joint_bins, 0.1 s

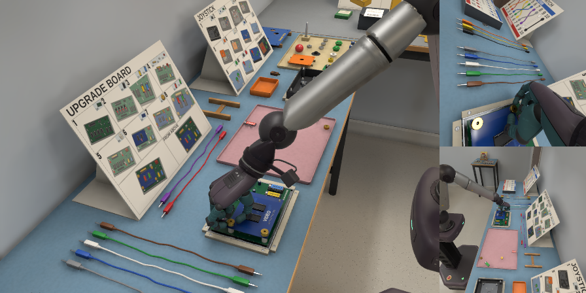R joints -8 28 19 103 15 16 -36, 522 255 27, 0 -2 -100, 70 71 -1, 11, tips 17 29 107, 18 65 108, 6 44 74, -10 40 66, -21 39 59. Torso joints 596. Base. Camera 276 859 693, 33 -75 -57, -92 -39 -3

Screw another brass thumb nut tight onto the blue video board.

138 140 140 114 126 153 91 9 128 128 128 128 128 128 128 128 128 128 128 128 128 128 128 128 128 128 128
